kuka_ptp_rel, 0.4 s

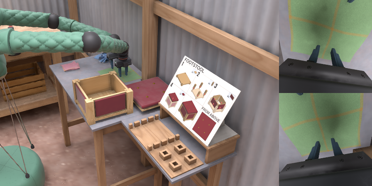R joints 91 30 -117 77 97 -64 -43, 911 -183 35, 0 1 -100, 100 -2 0, 37. L joints 74 14 -88 68 -104 82 144, 912 -47 36, 0 0 -100, -100 1 0, 37. Torso joints 724. Base. Camera 43 -1941 1103, 42 74 -53, 87 -49 1

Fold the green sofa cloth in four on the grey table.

R: PTP_REL {A1 -1.17, A2 -0.35, A3 -0.16, A4 -0.81, A5 -0.51, A6 0.89, A7 -0.15}
L: PTP_REL {A1 -0.73, A2 -0.20, A3 -0.61, A4 -0.51, A5 -0.89, A6 -1.07, A7 -0.03}
SET_torso({t1 3.9})
